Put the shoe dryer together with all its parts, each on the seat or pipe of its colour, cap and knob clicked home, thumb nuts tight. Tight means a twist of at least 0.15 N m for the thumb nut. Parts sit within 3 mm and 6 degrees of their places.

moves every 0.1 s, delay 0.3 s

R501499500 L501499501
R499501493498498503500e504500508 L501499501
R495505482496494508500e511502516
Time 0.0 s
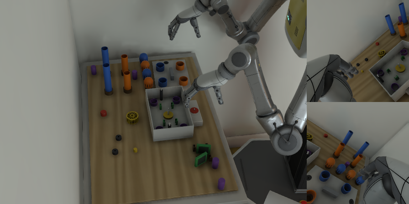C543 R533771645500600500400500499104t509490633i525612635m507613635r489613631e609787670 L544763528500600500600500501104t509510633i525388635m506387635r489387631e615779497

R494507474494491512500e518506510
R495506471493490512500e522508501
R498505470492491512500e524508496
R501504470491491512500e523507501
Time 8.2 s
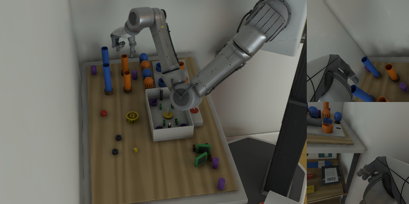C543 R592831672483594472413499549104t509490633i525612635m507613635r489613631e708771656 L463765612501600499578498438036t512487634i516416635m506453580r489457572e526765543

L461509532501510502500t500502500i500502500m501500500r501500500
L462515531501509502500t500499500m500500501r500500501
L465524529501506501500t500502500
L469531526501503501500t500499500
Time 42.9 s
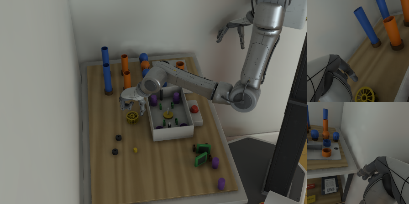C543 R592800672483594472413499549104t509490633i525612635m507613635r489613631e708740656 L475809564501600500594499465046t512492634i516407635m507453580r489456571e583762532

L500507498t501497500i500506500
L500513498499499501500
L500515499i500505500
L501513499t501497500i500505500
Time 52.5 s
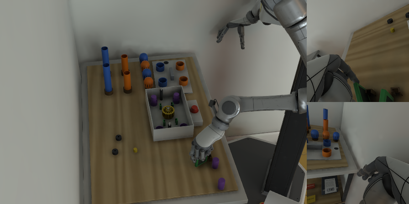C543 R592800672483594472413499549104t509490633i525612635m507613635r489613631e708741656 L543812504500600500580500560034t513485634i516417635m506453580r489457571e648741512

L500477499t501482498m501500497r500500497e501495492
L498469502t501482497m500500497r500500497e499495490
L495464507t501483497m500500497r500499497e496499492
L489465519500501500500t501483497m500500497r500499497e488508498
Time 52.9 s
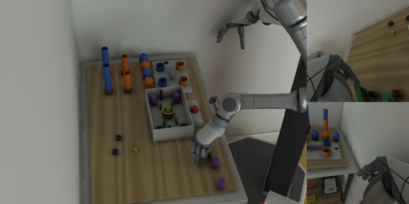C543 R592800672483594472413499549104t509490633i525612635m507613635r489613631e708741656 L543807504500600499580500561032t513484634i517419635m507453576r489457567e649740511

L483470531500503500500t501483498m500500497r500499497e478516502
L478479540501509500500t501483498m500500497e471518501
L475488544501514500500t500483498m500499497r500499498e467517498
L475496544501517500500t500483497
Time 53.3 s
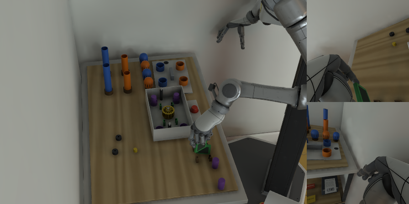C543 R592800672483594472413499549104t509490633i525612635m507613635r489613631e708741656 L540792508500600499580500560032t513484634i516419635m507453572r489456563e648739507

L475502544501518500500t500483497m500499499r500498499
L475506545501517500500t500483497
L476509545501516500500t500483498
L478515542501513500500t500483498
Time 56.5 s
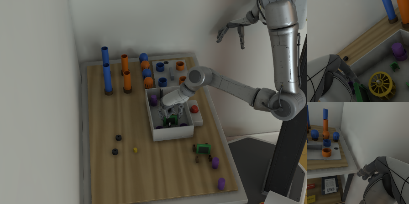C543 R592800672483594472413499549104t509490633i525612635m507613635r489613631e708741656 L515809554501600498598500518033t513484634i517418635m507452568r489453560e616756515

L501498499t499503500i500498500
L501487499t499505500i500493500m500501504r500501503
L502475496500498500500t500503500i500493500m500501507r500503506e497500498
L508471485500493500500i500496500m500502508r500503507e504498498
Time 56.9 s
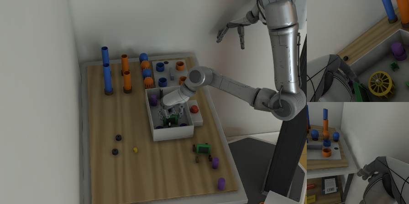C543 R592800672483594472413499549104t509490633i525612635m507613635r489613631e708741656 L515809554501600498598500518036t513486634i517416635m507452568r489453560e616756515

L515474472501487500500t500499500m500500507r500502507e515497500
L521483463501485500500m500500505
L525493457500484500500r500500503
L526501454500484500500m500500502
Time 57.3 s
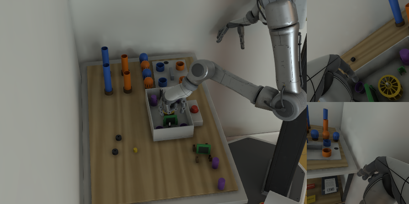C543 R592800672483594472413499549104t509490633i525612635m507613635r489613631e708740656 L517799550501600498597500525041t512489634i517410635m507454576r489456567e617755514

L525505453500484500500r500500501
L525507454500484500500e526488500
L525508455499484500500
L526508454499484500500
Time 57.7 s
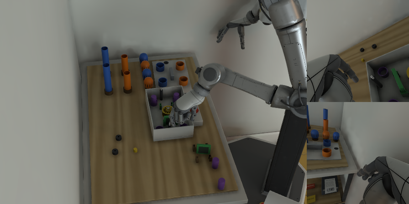C543 R592800672483594472413499549104t509490633i525612635m507613635r489613631e708741656 L528796532501600500588499547041t512488634i517410635m507453580r489457571e631751513

L526508454500484500500
L525508454500484500500e518491504
L525509455500485500500e515489496
L525509455499485500500e512486488
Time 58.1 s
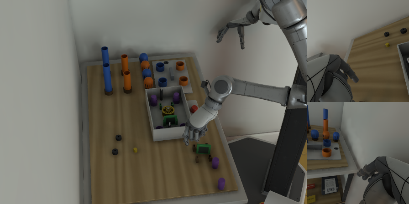C543 R592800672483594472413499549104t509490633i525612635m507613635r489613631e708741656 L538799513501600500575499567041t512488634i517410635m507453580r489457571e643745513

L525508455499484500500e511488491
L524507457500485500500e509492499
L522507460500486500500e507496503
L519506466499488500500e505498503
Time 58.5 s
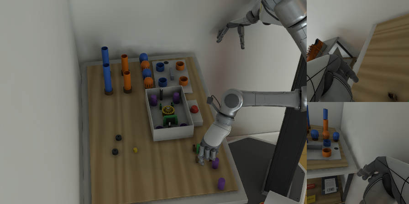C543 R592800672483594472413499549104t509490633i525612635m507613635r489613631e708741656 L549802493501600500557499582041t512488634i517410635m507453580r489457571e650739510

L515505474499491500500e503499503
L508504485500495500500e501501502
Le500502502
hold
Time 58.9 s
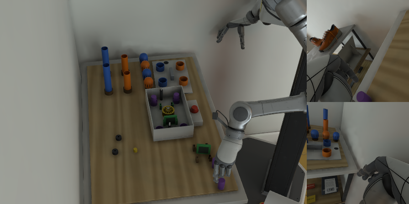C543 R592800672483594472413499549104t509490633i525612635m507613635r489613631e708741656 L558805478500600501540499592041t512488634i517410635m507453580r489457571e654736510

L500500500499500500500
hold
L501501499
Li500502500
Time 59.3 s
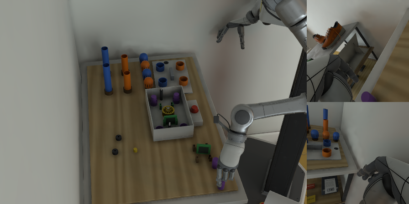C543 R592800672483594472413499549104t509490633i525612635m507613635r489613631e708741656 L559805476500600501537499593041t512488634i517410635m507453580r489457571e654735510

L500505499t501497500i500505500
L500509499
L500511499i500505500
L500510499501500501500t500498500i499505500
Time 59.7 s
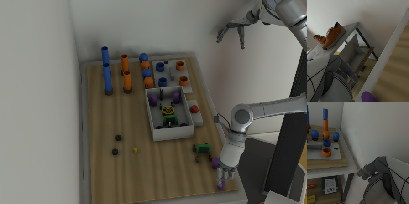C543 R592800672483594472413499549104t509490633i525612635m507613635r489613631e708741656 L559805476500600500537500593040t512488634i517411635m507453580r489457571e655736510

L500508499i499505500
L501507498t500498500i500505500
L501506498t500497500i500505500
L501506499t500497500i500505500
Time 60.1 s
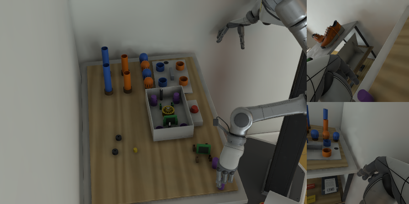C543 R592800672483594472413499549104t509490633i525612635m507613635r489613631e708741656 L559809476500600501537500593034t513485634i516418635m507453580r489457571e654737511

L500505499t501496500i500505500
L500504499t501496500i500505500
Lt501496500i500505500
Lt501496500i500505500
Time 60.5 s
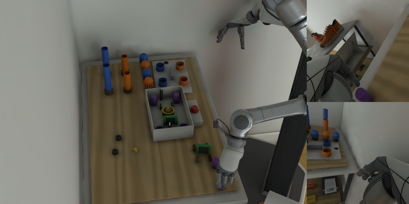C543 R592800672483594472413499549104t509490633i525612635m507613635r489613631e708741656 L559812476500600501537500593028t513482634i516423635m507453580r489457571e653738512

Lt500496500i500505500
Lt500496501i500505500
Lt500496501i500505500
Lt501496500i501506500
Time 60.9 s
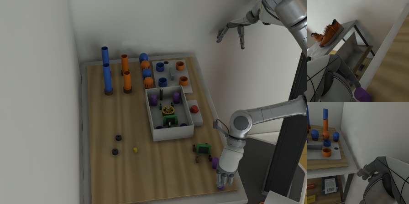C543 R592800672483594472413499549104t509490633i525612635m507613635r489613631e708741656 L559812476499600501537500593020t514477634i516429636m507453580r489457571e653738512

Lt501494500i501506500
Lt500498500i500502500
Lt501493499i501506498m500500499
L501499499t501488497i502511496m500500497r500500497
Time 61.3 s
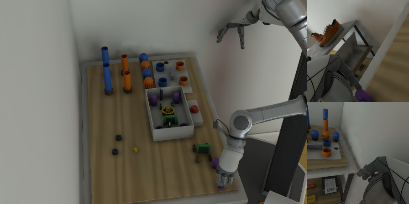C543 R592800672483594472413499549104t509490633i525612635m507613635r489613631e708741656 L559812476500600501537500593013t515473634i517435636m507453580r489457571e653738512

L500490501t501484496i502515495m500500496e501497497
L498480504t501485496i502514495r500500497e502496496
L493474515t501484496i502515495m500500497r500500497e500501501
L488472527t502484496m500500497r500500497e495503499
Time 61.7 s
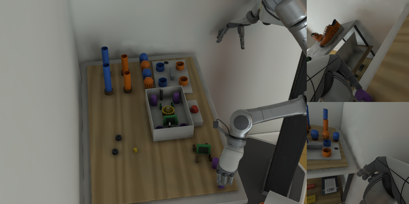C543 R592800672483594472413499549104t509490633i525612635m507613635r489613631e708741656 L559811476500600501537500593011t515472634i517436636m507453578r489457570e653738512

L484475538t502484496m500500497r500500497e488506495
L481479543t502484496m500500497r500499497e482513501
L480483546t501484496m500500497r500499497e477521512
L479485548t501484496m500500497r500499497e471523512
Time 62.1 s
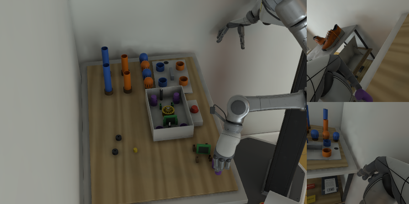C543 R592800672483594472413499549104t509490633i525612635m507613635r489613631e708741656 L555800485499600500537500593011t515471634i517436636m507453574r489457566e653737511

L478487550t501484496m500500497e466522506
L479489549500500499500t501484496m500500497r500499498e462524509
L479490549t501484496m500499498e461527520
L478491550t501484496m500499498r500498499e460527529
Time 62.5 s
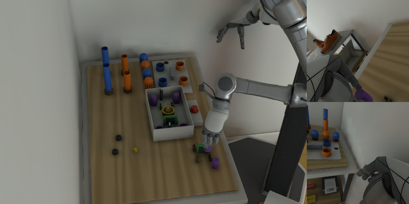C543 R592800672483594472413499549104t509490633i525612635m507613635r489613631e708741656 L546792506499600500537500593011t515471634i517436636m507453571r489455562e645744514

L478496550t501484496e461524533
L479503549t501484496i503516495e464521534
L481515543t501484496e471516531
L485525535t501484496e480511526
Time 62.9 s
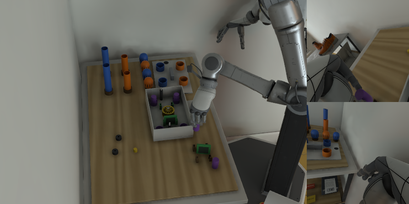C543 R592800672483594472413499549104t509490633i525612635m507613635r489613631e708741656 L537787528500600500537500593011t515471634i517436636m507452568r489454560e630754521

L491530521t501484496e490506517
L496528509t501484496e497502508
L500518502t502484496e499501503
L501506499t502484496
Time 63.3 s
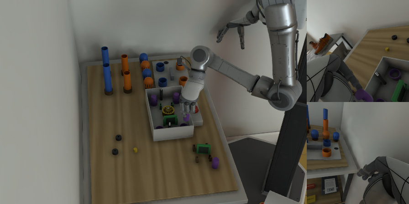C543 R592800672483594472413499549104t509490633i525612635m507613635r489613631e708741656 L530795546500600500537500593011t515471634i518436636m507452568r489453560e619761533

Lt502484496
Lt502484496
L501501498t502484496
L500504496501500501500
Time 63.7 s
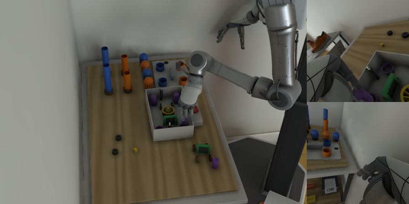C543 R592800672483594472413499549104t509490633i525612635m507613635r489613631e708741656 L529801547500600500537500593011t515471634i518436636m507452568r489453560e618761534

L499507495501500502500
L500508496
L501507498
L501507499
L500508499
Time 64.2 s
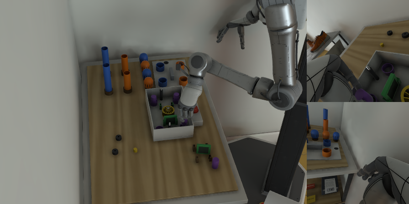C543 R592800672483594472413499549104t509490633i525612635m507613635r489613631e708741656 L529803546499600501537500593011t515471634i518436636m507452568r489453560e619761534

L500509498
L501510498
L501509499e496500497
L501506499e494500493
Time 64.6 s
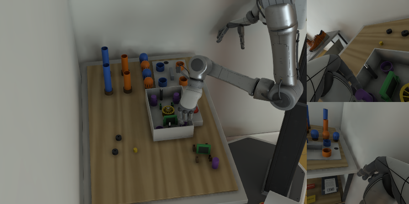C543 R592800672483594472413499549104t509490633i525612635m507613635r489613631e708741656 L529806546499600501537500593011t515471634i518436636m507452568r489453560e620761534

Le495500496
hold
L500502499
hold
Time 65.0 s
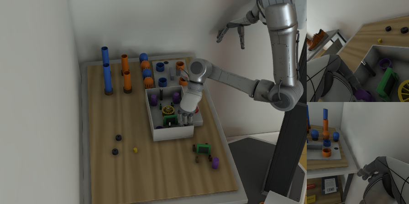C543 R592800672483594472413499549104t509490633i525612635m507613635r489613631e708741656 L529809546498600501537500593011t515472634i518436636m507452568r489453560e619760532

Lt502488497i501512496
L501501499t500496499i500504499
L501501500t500501500i500499500
L502501501
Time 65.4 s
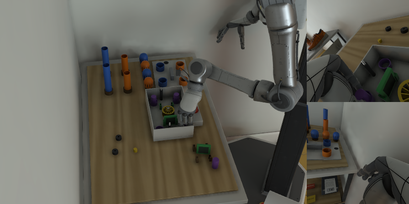C543 R592800672483594472413499549104t509490633i525612635m507613635r489613631e708740656 L529809546498600501537500593011t515472634i518436636m507452568r489453560e619760531

L502501501i500499500
Lt500501500
L501499500t499503500i500499499
L501488500500501500500t499506500i500493499m500501503r500501503
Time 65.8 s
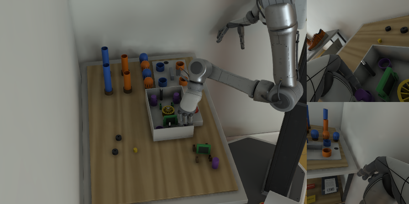C543 R592800672483594472413499549104t509490633i525612635m507613635r489613631e708741656 L529809546498600501537500593014t515473634i517434636m507452568r489453560e619760531

L502476497500503500500t499504500i499490499m500501505r500503506
L508473485500508500500t500501500i499493500m500502508r500503507
L515476472500513500500t500498500m499501508r500502507e518486463
L521486462500516500500t501497500i500501500m499500507e527477450
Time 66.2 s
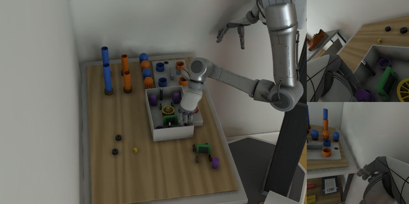C543 R592800672483594472413499549104t509490633i525612635m507613635r489613631e708740656 L529807547498600501538500593018t514476634i517431636m507452568r489453561e619760532

L524497457500517500500t501497500r500500503e532468448
L525505457500517500500e533461449
L525508457500516500500r500500501
L525510457500516500500
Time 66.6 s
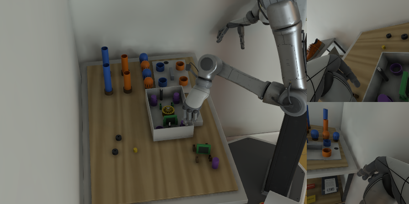C543 R592800672483594472413499549104t509490633i525612635m507613635r489613631e708741656 L535798537499600501553500585021t514476634i517424636m507454578r489457569e627754517

L525511457500517500500
L523510458500516500500e518452463
L522510461500514500500
L518508468500512500500
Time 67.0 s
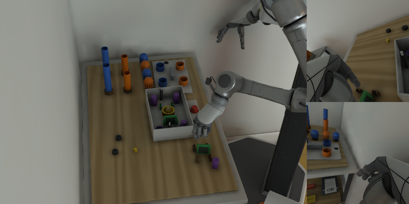C543 R592800672483594472413499549104t509490633i525612635m507613635r489613631e708741656 L545800519500600500573500569019t515474634i517425636m506453579r489457571e642735496

L514507475500510500500
L508504485
hold
hold
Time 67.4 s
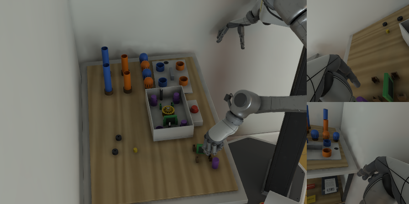C543 R592800672483594472413499549104t509490633i525612635m507613635r489613631e708741656 L554804503500600500586500551019t515474634i517425636m506453579r489457571e649716483

hold
hold
hold
L500502499
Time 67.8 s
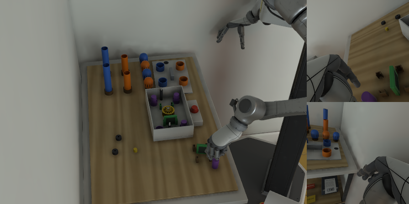C543 R592800672483594472413499549104t509490633i525612635m507613635r489613631e708741656 L556805500500600500588500547019t515474634i517425636m506453579r489457571e650712481

hold
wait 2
L501507499
L501513499
L501514498
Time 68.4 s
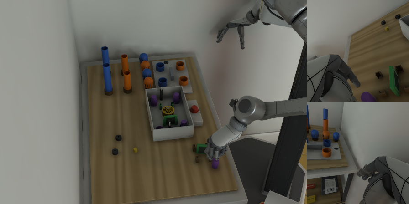C543 R592800672483594472413499549104t509490633i525612635m507613635r489613631e708741656 L556805500500600500588500548019t515474634i517425636m506453579r489457571e650713481

L501512498
L501510499
L500507499e497504501
Le497502499
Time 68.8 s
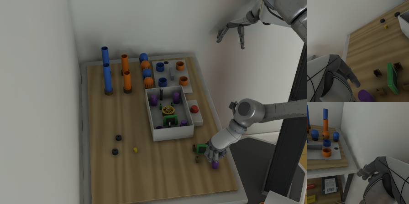C543 R592800672483594472413499549104t509490633i525612635m507613635r489613631e708741656 L556809500500600500588500548019t515474634i517425636m506453579r489457571e650715483

L501502499
L501501499
hold
Lt500498500i499502500
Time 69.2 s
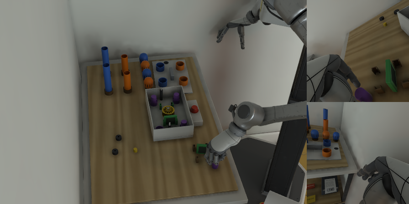C543 R592800672483594472413499549104t509490633i525612635m507613635r489613631e708741656 L556812499500600500588500547019t515474634i517425636m506453579r489457571e649717484

Lt501495500i500505500
Lt501495500i500505500
Lt501495500i500506500
Lt501496500i500506500
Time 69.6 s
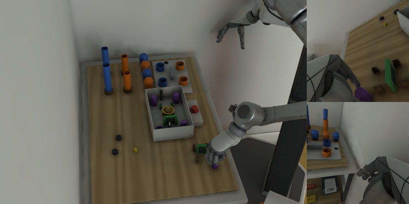C543 R592800672483594472413499549104t509490633i525612635m507613635r489613631e708741656 L556812500500600500588500548017t515473634i516425636m506453579r489457571e649717484

Lt500499500i500503500
Lt500495498i500506498
Lt501489497i502511497m500500497r500500497
Lt501485495i502514495
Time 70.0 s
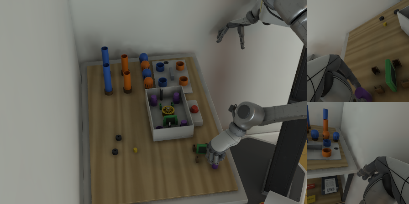C543 R592800672483594472413499549104t509490633i525612635m507613635r489613631e708741656 L556812500500600500588500548011t515469635i516430636m506453579r489457571e649717484

Lt501486496m500500496r500500497
Lt501485496i502514496m500500497r500500497
Lt501485496i502514496m500500497r500500497
Lt501485496m500500497r500500497
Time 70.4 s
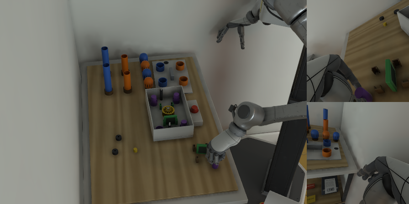C543 R592800672483594472413499549104t509490633i525612635m507613635r489613631e708741656 L556812500500600500588500548009t516468634i517432635m507453577r489457568e649717484

Lt501486496m500500497r500499497
L500499499501501500500t501486496m500500497r500499497
L500490500501504500500t501486496m500500497r500499497
L498479501500507500500t501486496m500500497
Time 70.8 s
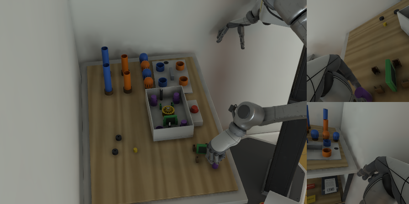C543 R592800672483594472413499549104t509490633i525612635m507613635r489613631e708741656 L556812500500600500588500548009t516467634i517432635m507453573r489457565e649717484

L493469504500511500500t501486496m500499497r500499498e490475477
L487464509500515501500t501486496e480470470
L480465516500518500500t501486496m500499499r500498499
L473469521501519500500t500486496
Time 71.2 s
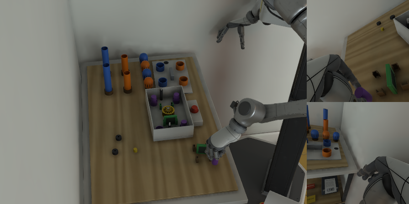C543 R592800672483594472413499549104t509490633i525612635m507613635r489613631e708741656 L555806500500600500591500541009t516467634i516432635m507453569r489455561e649713481

L469474525501519500500t500486496
L467478527500518500500t500486496
L465481528500519500500t500486496e440490479
L465484528501519500500t500486496e436489483
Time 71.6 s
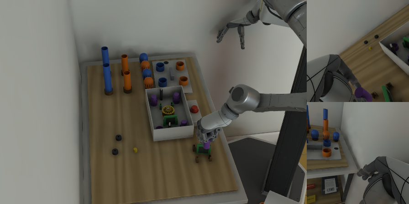C543 R592800672483594472413499549104t509490633i525612635m507613635r489613631e708741656 L545791509500600500599500515009t516467634i516432635m507452568r489453560e637701467

L464487528501518500500t500486496e436491488
L464489529501518500500t500486496e435493494
L463493530501519500500t500486496
L463498530501519500500t500486496
